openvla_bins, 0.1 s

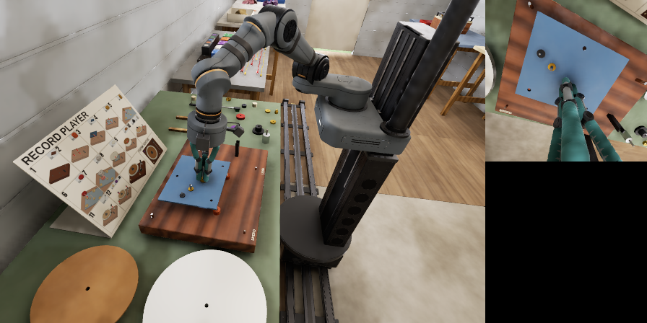R -120 42 742, -16 77 61, -84 -44 33, 9. Base. Camera 651, 6 -75 -66

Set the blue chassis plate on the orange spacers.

131 130 128 128 128 128 0 128 128 128
